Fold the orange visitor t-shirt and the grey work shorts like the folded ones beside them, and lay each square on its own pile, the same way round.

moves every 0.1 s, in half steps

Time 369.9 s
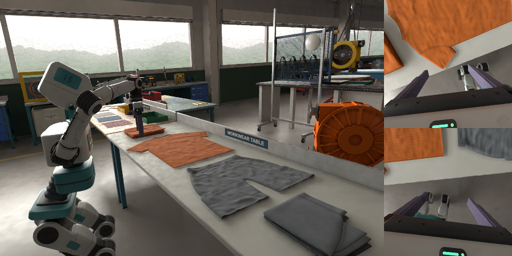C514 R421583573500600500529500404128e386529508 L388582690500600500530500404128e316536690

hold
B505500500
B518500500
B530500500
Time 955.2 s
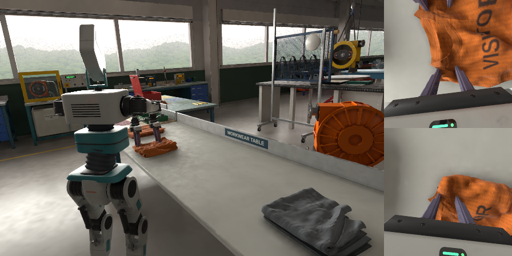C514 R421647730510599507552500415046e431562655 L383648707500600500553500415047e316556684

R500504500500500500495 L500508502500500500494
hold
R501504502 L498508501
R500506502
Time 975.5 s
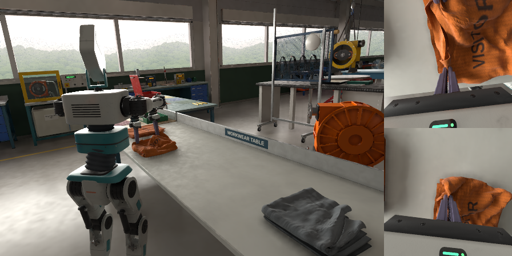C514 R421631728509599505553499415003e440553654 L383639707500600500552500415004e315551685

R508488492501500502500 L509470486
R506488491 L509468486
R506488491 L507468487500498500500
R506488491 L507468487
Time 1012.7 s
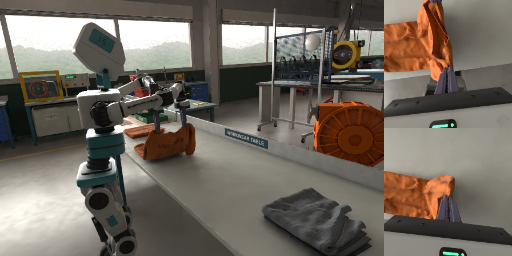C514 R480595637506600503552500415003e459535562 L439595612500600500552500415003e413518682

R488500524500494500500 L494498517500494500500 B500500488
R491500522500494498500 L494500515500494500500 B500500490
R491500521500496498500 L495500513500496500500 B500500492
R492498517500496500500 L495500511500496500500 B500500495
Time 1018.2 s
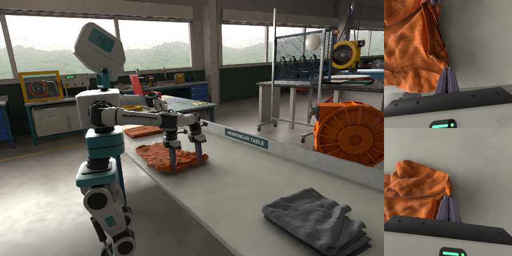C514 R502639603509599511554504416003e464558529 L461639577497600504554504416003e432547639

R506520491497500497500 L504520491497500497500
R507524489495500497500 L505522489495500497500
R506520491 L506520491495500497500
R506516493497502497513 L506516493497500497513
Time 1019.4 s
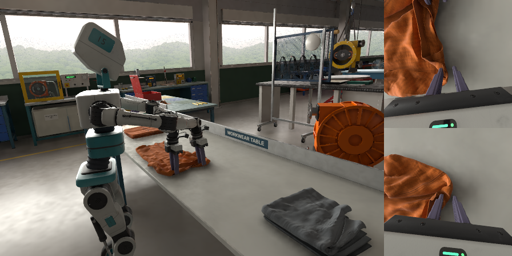C514 R504645599512599508554500416029e464560528 L464644573500600500554500416030e430560638

R500498500500500500510 L500500500500500500510e490548506
R503496497 L501498496e492532500
R503496495 L503496495
R503492495 L505492495
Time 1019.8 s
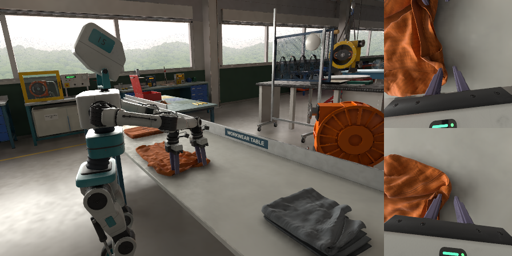C514 R505644598512599508554500416039e464560527 L465644572500600500554500416040e429567638

R500486498 L502486499
R500474502 L498476501
R497464503500500500496 L497464503500500498496
R494458507 L496456507
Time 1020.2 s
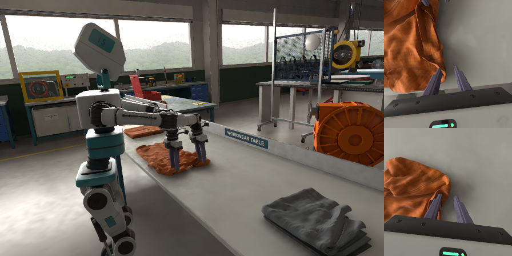C514 R505638598512599508554500416039e465557526 L464637573501600500554500416040e430564639

R491454512500500502490 L491454512500500500490
R487454522 L487456520
R483460529498500500495 L481460526500500502486
R481472530 L481472530
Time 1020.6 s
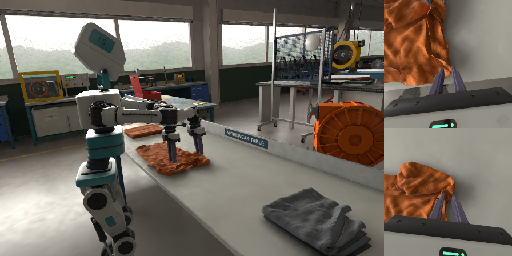C514 R502628604512599507554500416024e465553529 L461628577500600500554500416024e431560645

R481482530500500500495 L481482530500500500496
R484490525 L484490525
R488496518 L487496520e499492520
R493498511 L493500511
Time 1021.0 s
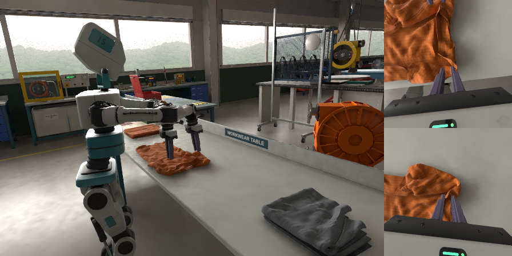C514 R498626608512599508554500416019e465551533 L458626582501600500554499416020e430559652

L499500504
L500500500
hold
R500502500
R497504505498500501500 L499502506498500500500
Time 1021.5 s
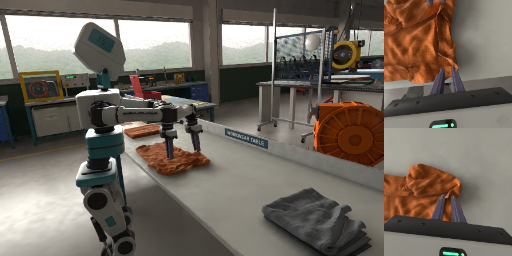C514 R498626609512599507554500416019e465551533 L458626583500600500554499416020e430559653

R493506513494500501497 L498506516496500499497
R489512522487500501500 L499514529493500496500
R485520529481502502500 L497520538487500493500
R485528529479502503500 L495526538485500492500
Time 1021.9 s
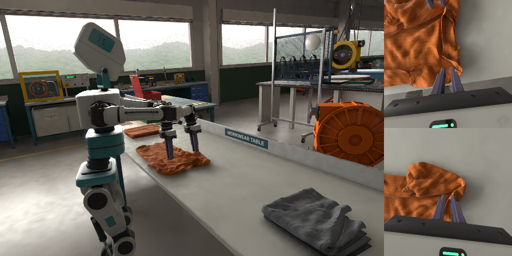C514 R495630614510599497553492416016e463552544 L457630589505600493554491416017e428562662

R488532524477500503500 L497530530485500492500
R493534513483500502500 L498536516491500494500
R497538503 L499538506497500497500
R500542498 L500542500
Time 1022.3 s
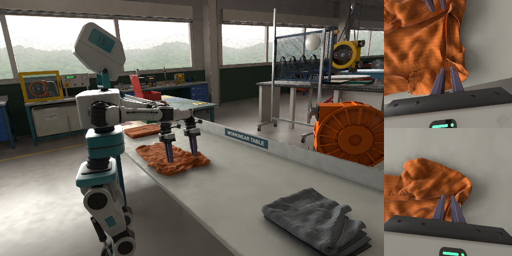C514 R494638616508599487553484417016e458556558 L457637592508599487553484417017e424567671

R502544499500500498497 L500544498500500500497
R500536500 L500538500
R500524502500500500500 L500526500
R500512500 L500512500
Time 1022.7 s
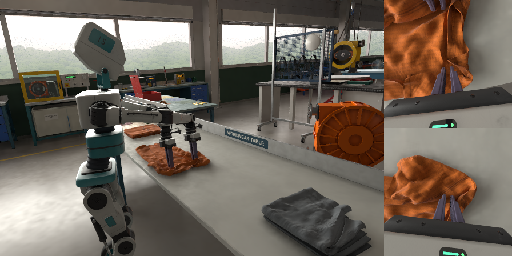C514 R494645616508599486553484417013e457560559 L457645592508599487553484417014e423571670

R500504500
L500500500
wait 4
R502502500 L500504500
L500506498
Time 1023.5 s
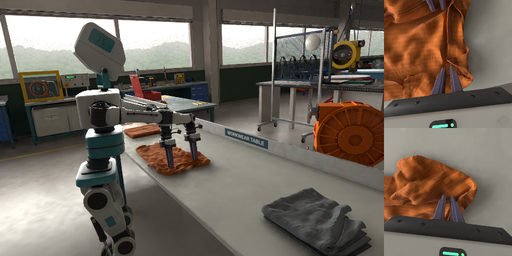C514 R494645616509599487553484417013e457560559 L457645592508599487553484417014e422572670

R500502500 L500506498
R500502500 L500506498
R500504498 L500506500
L500506500
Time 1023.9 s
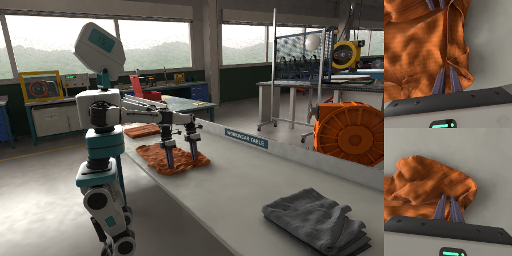C514 R494646616509599487553484417013e457561559 L457646592508599487553484417014e422572670

R500502500 L500506500
R500502500 L500506500
R500502500 L500506500
R500502500 L502506499
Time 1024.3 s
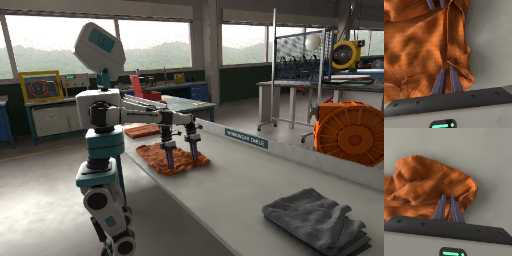C514 R494646616509599487553484417013e457561559 L457648592508599487553484417014e422573670

R500504500 L502506499
R500504498500500500505 L500506498500500498505
R503502497 L502506499
R503502495500500500511 L503506497498500500510
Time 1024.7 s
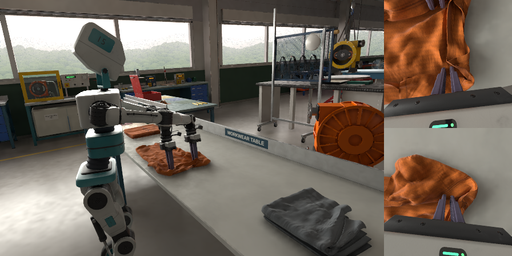C514 R494646616509599487553484417013e457561559 L458648591509599487553484417014e422573669

R503502495 L503506495
R503502495498500500506 L503506497500500500507
R505502495 L503506495
R506500493500500500507 L503506495500500500507
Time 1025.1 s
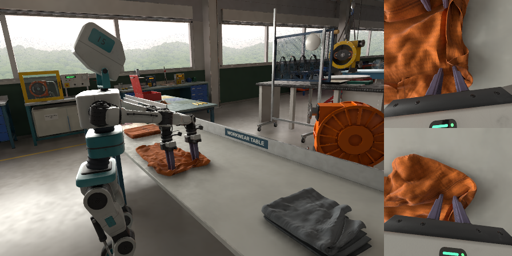C514 R495647615509599486553483417030e457561559 L458648590509599487553484417030e423573668

R504500493500500500500 L504504493498500500500
R504502493500500500508 L503506495498500500508
R506502493 L506504493500500500500
R506500493502500500508 L506506493502500500508
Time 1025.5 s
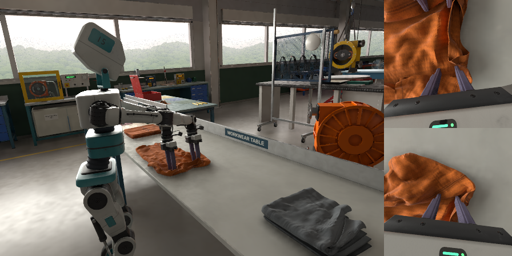C514 R496647613509599486553484417045e458561557 L459648589509599487553484417045e423573666

R506502491503500503500 L506506491501500502500
R506502491503500503508 L504506493503500503509
R506502491503500503500 L506506491
R506502493503500503509 L506506491502500500509
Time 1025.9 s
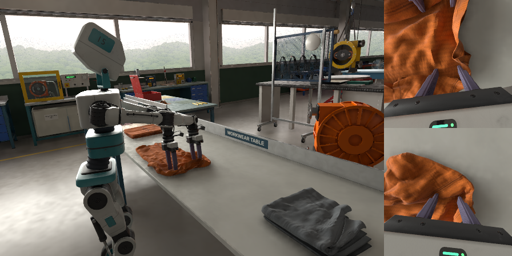C514 R497647611507599489554487417061e459561554 L460648587507599489553487416062e425573663

R506504491503500503500 L506504491501500502500
R504504493503500503508 L504506493501500502508
R504502491 L506504491502500500500
R504502491502500500509 L506506491502500500509
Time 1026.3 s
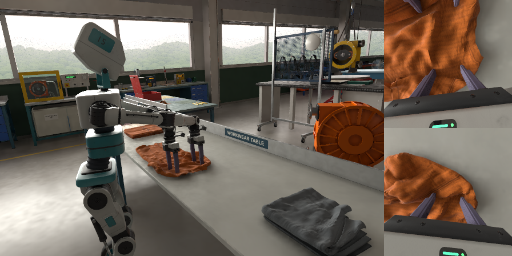C514 R498647609505600492554490416078e460561551 L461648586505600492553490416078e426572659

R506502491502500500500 L507506489502500500500
R506504491501500502508 L504506491501500502508
R506504491501500502500 L504504491
R506504491502500500507 L504504491500500500507
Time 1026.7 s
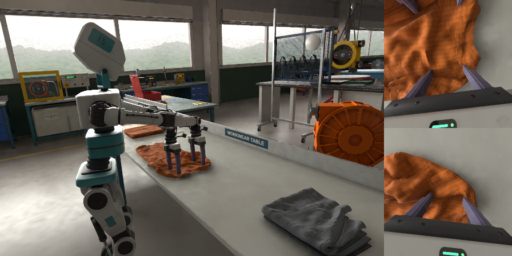C514 R500647608504600494554492416095e461561549 L462648584504600494553493416096e427572655

R506502491502500500500 L506504491500498500500
R506504493501500502507 L506506491500500500507
R506504493 L506504491500500500500
R504504493500500500506 L504504493500500500506
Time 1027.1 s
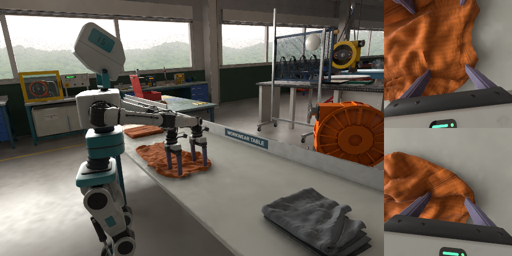C514 R501647606503600495554495416109e461562547 L463648582503600495554495416110e427572651

R506504491 L504506491
R506504493500500500506 L504506493500500500505
R504504493 L504506493
R503504495500500500504 L504506493498500500505
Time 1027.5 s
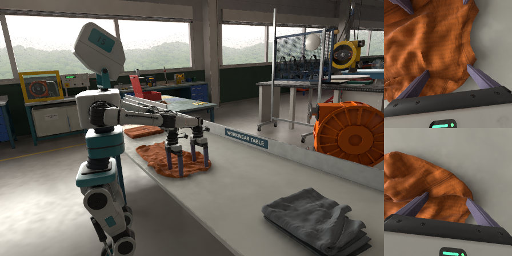C514 R501647605503600497554496416122e462562545 L464648581502600497554496416121e427572649

R504504493 L504506493
R503504495 L503506495
hold
hold
